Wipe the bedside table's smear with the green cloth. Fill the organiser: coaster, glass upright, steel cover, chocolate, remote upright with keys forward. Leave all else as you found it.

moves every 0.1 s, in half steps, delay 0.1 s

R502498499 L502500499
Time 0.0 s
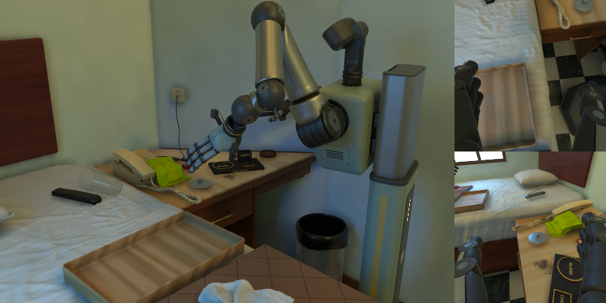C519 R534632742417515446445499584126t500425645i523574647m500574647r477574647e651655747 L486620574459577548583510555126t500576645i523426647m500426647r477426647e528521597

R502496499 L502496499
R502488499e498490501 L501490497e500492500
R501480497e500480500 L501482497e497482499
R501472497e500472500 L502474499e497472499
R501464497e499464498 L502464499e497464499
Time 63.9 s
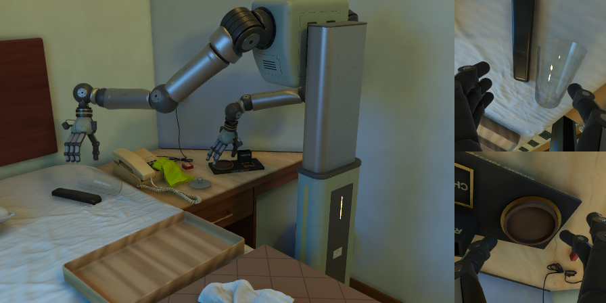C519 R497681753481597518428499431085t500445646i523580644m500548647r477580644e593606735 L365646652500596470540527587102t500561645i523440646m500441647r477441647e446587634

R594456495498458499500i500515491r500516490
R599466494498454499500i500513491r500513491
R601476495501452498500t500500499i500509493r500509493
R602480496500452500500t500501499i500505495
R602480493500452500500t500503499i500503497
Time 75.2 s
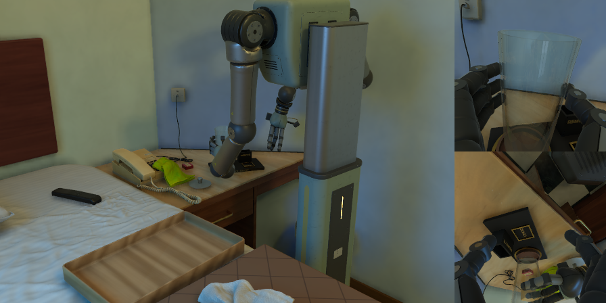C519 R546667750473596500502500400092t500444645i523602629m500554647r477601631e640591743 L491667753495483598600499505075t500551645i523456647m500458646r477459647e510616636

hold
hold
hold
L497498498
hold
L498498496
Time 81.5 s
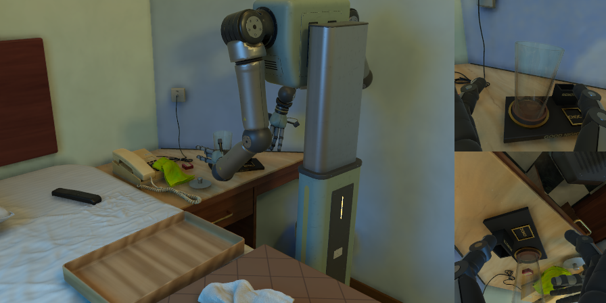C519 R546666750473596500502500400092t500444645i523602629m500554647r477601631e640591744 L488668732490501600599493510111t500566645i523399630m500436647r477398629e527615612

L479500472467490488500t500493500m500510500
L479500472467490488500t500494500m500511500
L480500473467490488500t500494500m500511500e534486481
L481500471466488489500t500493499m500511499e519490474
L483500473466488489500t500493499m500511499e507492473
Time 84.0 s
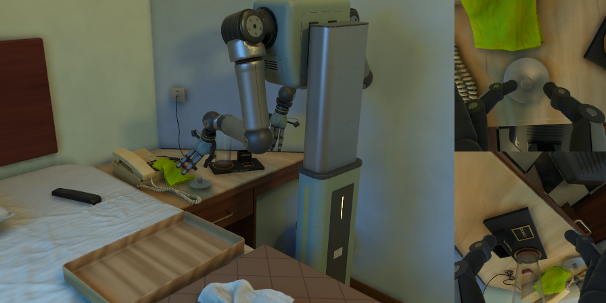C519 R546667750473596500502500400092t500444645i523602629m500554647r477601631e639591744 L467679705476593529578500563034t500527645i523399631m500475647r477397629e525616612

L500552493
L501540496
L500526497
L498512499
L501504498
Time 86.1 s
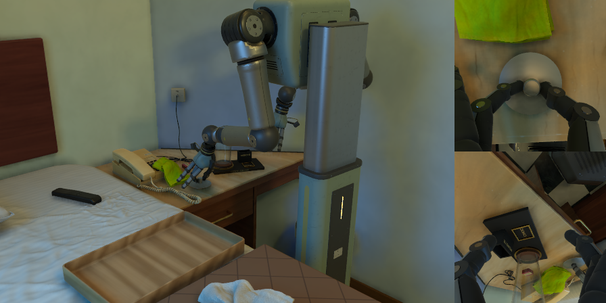C519 R546667750473596500502500400092t500444645i523602629m500554647r477601631e639591744 L467690704476593529578500563017t500520645i523409638m500485646r477404634e528615614

Lr500507504
L498494499i500501500r500507505
L498474499i500502501
L500452500i500504502r500507504e486502485
L503440502i500506503r500503502
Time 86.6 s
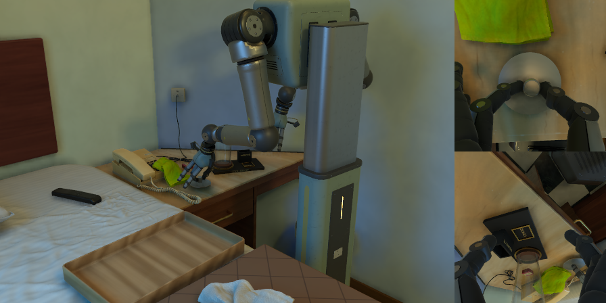C519 R546667750473596500502500400092t500444645i523602629m500554647r477601631e639592744 L467687704476593529578500563017t500520645i523412640m500485646r477411640e527616612

L506432509
L512422524i500505503r500502501
L517416537i500505502r500501500
L523412547
L524416548r500501500
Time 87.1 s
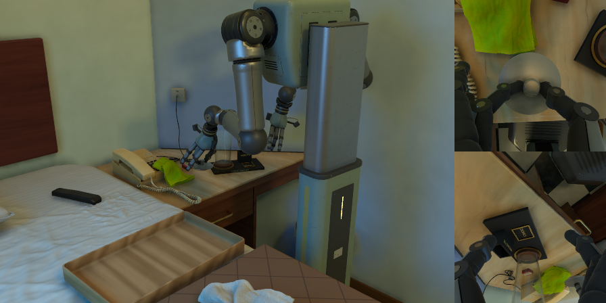C519 R546667750473596500502500400092t500444645i523602629m500554647r477601631e639592744 L470667711476593529577500563017t500520645i523420644m500485646r477416643e508617613

L526414549i500502501r500503501
L526414549r500504502e353464568
L525424551r500504502e397464573
L525438553e444472576
L528456556e482482571
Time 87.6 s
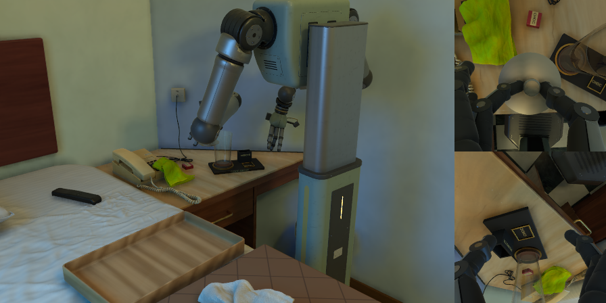C519 R546667750473596500502500400092t500444645i523602629m500554647r477601631e640592744 L477646725476593530578500563017t500520645i523422645m500485646r477420644e475609631

L528476553e508490560
L528490550e524498555
L525498551e530500550
L523502547e532502544
L520502537e531500535
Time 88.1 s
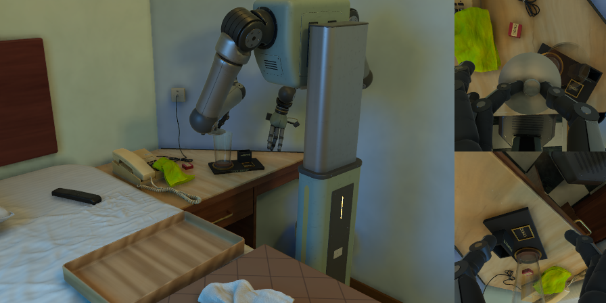C519 R546667750473596500502500400092t500444645i523602629m500554647r477601631e640592743 L485642740477593529578500563017t500520645i523423645m500485646r477421645e479608645

L511500518500500500500e519500519
L504498505e508500506
Le503502500
hold
hold
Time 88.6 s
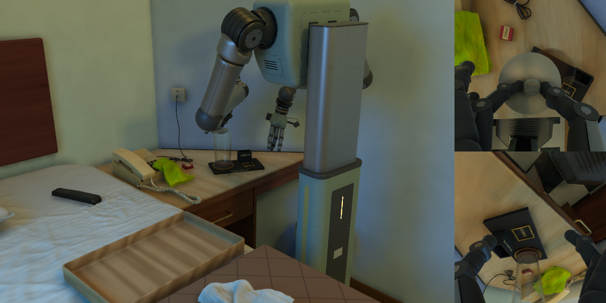C519 R546667750473596500502500400092t500444645i523602629m500554647r477601631e640592744 L487642744477593529578500563017t500520645i523423645m500485646r477421645e481608648

L506500509
L512504521
L514504528
L514506525
L514506525
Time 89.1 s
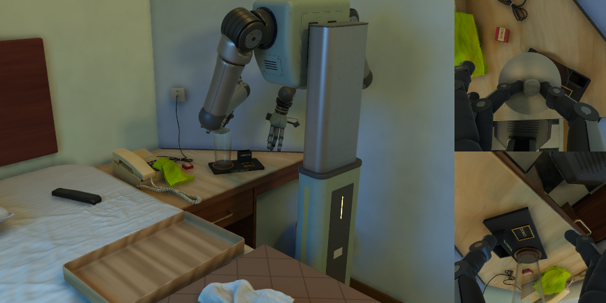C519 R546667750473596500502500400092t500444645i523602629m500554647r477601631e640592744 L489643749477593529578500563017t500520645i523423645m500485646r477421645e486608652

L512506524
L509506514
L505508506
L500512500
L500512497
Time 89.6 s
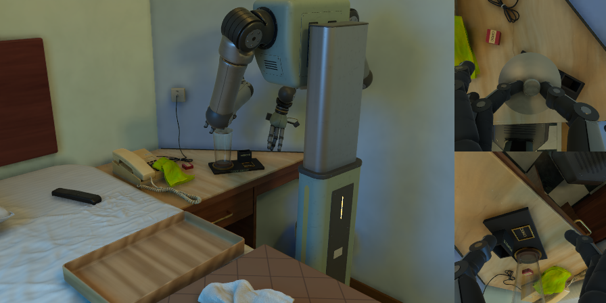C519 R546667750473596500502500400092t500444645i523602629m500554647r477601631e640592744 L491646754477593529578500563017t500520645i523423645m500485646r477421645e491608655

L501512496
L501512496t500493497m500510496r500501500
L500506497t500498499m500503499
L498498499t500501500m500499500r500499500
L500494497r500499500
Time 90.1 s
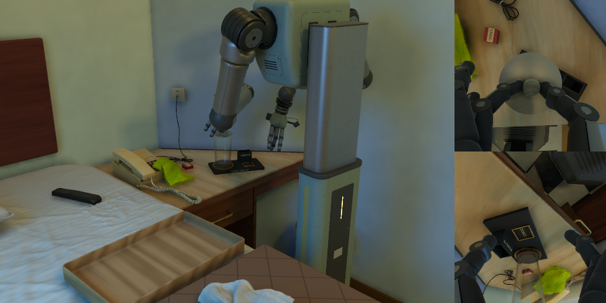C519 R546667750473596500502500400092t500444645i523602629m500554647r477601631e640592744 L491649754477593529578500563019t500520644i523423645m500484647r477422645e493609654

L500494497t500501500
Lt500501500m500499500
Lt500503500m500497500
Lt500506500i500492496m500492500r500492496
Li500484491m500493500r500487492
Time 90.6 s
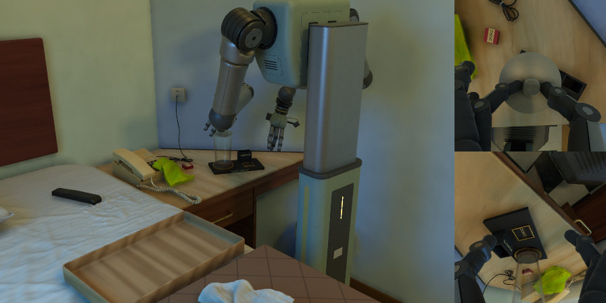C519 R546667750473596500502500400092t500444645i523602629m500554647r477601631e640592744 L491649754477593529578500563024t500523645i523422645m500481647r477421645e493609654

Lt500503500i500481488m500495500r500486492
Li500485490r500488492
R498496499 L500492497t500499500i500489492r500489491
R490482510502502504500 L500470497i500493495r500494495
R482464524503506510500 L498448496499504502500t500501500m500498500
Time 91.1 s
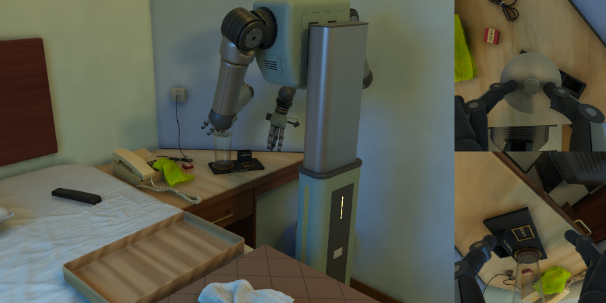C519 R546666751472596500501500400092t500444645i523602629m500554647r477601631e639591744 L491647754477593529578500563033t500527645i523401632m500475647r477404634e491608655

R474448538503508512500e498492509 L490446497495522506500t500505500i500498498m500495500r500497498
R467440548505510516500 L480458500489542512500t500509500m500491500r500496496
R461436553507512518500 L474476501485554514500t500510500m500491500
R462436554506510519500 L473490500485558517500t500507500i500497497r500496496
R460436557506510519500 L473496500485562517500
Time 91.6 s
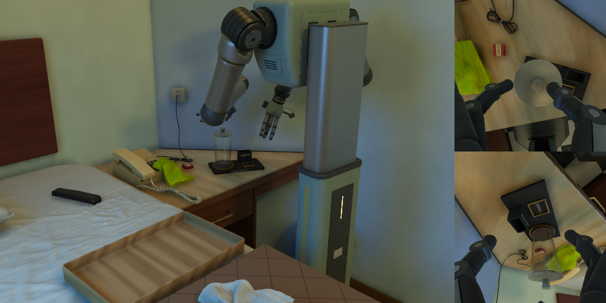C519 R537651763460591507492504400092t500444645i523602629m500554647r477601631e639588747 L487637754478593528593512535049t500534645i523400632m500467647r477400631e486606655

R459438559506512519500 L473498500485560517500
R455440561506512522500 L473500500487560515500
R456444560506512522500 L470498500487560515500
R458446556505512521500 L471498499487560515500
R462450551506510519500 L471498499487562518500
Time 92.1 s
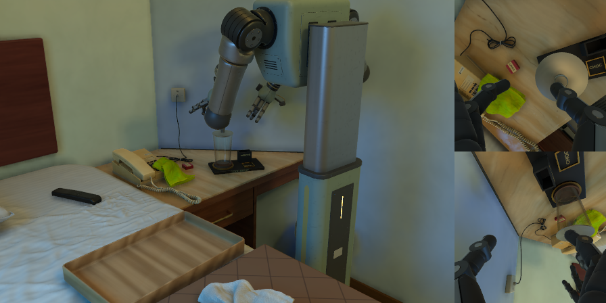C519 R525635780444581516480506402092t500444645i523602629m500554647r477601631e637587750 L479637755480594528593527476053t500536645i523399631m500465647r477398629e490608653

R470460540504508515500 L473498500488562516500
R480472527503506510500 L473498500488560516500
R489484514502504507500 L473498500488560516500
R496494502 L470498500488560516500
L470506500488562516500
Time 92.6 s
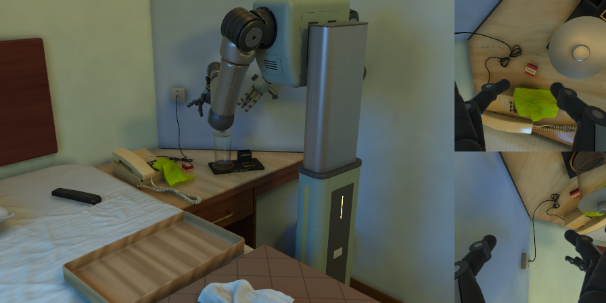C519 R519628789437575521474506404092t500444645i523602629m500554647r477601631e635587751 L472637755481594528560533427053t500536645i523399631m500465647r477398629e493609653

L471520499488562516500
L471536499488562516500
L470548500488562516500
L473562500489560514500
L471574499489562514500
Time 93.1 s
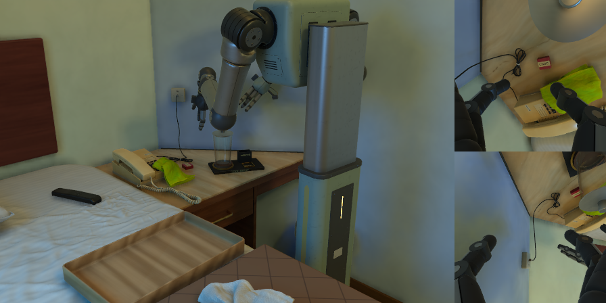C519 R519628789437575522474506404092t500444645i523602629m500554647r477601631e635587751 L464646756483595527504528404053t500536645i523399631m500465647r477398629e493609654

L471580499489562514500
L470578500491560516500
L470578500491562516500
L470580497491562516500
L471580499492560514500
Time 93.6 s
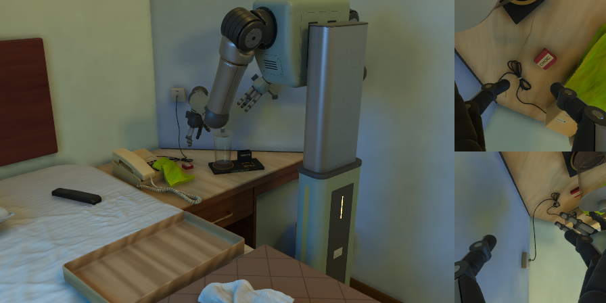C519 R519628789437575522474506404092t500444645i523602629m500554647r477601631e635587751 L456668757485595526446515417053t500536645i523399631m500465647r477398629e483606655

L474572498492556511500
L477558498493546510500
L484540498496532509500
L492520497498518506500
hold
